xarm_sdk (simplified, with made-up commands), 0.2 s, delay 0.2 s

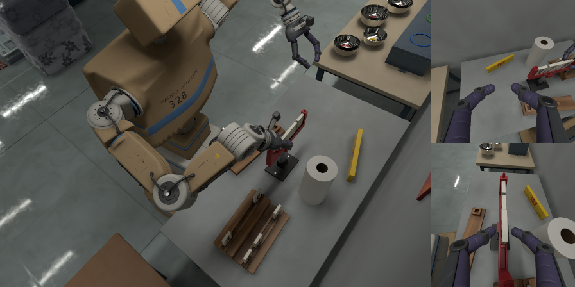R 448 22 882, 16 66 -73, 98 -19 5, 26, tips 0 -21 146, 0 22 146. L 421 298 981, 66 -25 -71, -35 -94 0, 28, tips 0 23 146, 0 -22 146. Base. Camera 625 -515 1706, -36 42 -83, 84 53 -10
right.set_servo_cartesian([447.7, 21.9, 881.8, 176.2, -42.8, 81.9])
right.set_gripper_position(178)
right.move_thumb(0.0, -21.1, 145.6)
right.move_index(0.0, 21.9, 146.1)
left.set_servo_cartesian([421.3, 297.8, 981.3, 179.8, -45.0, -20.2])
left.set_gripper_position(190)
left.move_thumb(0.0, 22.6, 146.1)
left.move_index(0.0, -22.1, 146.5)
base.move(0.0, 0.0, 0.0)

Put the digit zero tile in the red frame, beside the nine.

right.set_servo_cartesian([442.2, -1.6, 913.9, 176.3, -42.7, 81.9])
right.set_gripper_position(190)
right.move_thumb(0.0, -22.7, 145.6)
right.move_index(0.0, 22.0, 146.1)
left.set_servo_cartesian([421.2, 297.8, 981.3, 179.8, -45.0, -20.2])
left.set_gripper_position(191)
left.move_index(0.0, -22.3, 146.6)
